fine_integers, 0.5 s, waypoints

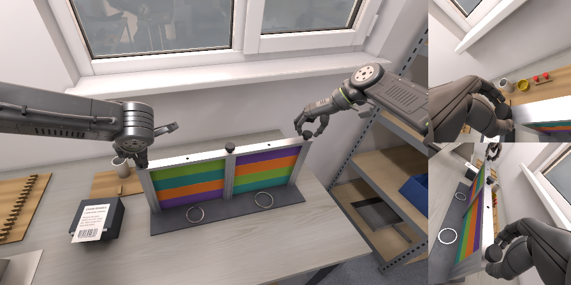R 635 -301 262, 0 1 -100, 31 95 1, 32, tips 12 17 105, 20 61 105, 5 62 105, -8 33 54, -18 33 47. L 528 188 259, 0 -1 -100, -76 -64 1, 31, tips 14 -17 104, 19 -61 105, 5 -61 105, -9 -34 53, -18 -34 47. Base. Head -1 41. Camera 141 -1 665, 75 -1 -66, -2 -100 0
63548,-30052,26196,-4943,-30991,-108,3229,1244,1669,10465,1988,6132,10526,480,6184,10513,-785,3326,5387,-1803,3320,4726,52848,18848,25916,28390,-13206,23,3148,1368,-1726,10435,1945,-6144,10544,505,-6124,10533,-850,-3373,5278,-1813,-3353,4674,0,0,0,-174,7223

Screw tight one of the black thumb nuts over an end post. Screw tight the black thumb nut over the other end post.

63447,-30032,26236,-4816,-31021,-26,3215,1179,1637,10466,1986,6130,10524,478,6193,10510,-811,3347,5545,-1770,3243,5023,52777,18947,26252,29539,-10885,-5,3162,1248,-1685,10435,1944,-6182,10542,504,-6035,10537,-852,-3400,5516,-1813,-3353,4874,-3,-4,2,-177,7224
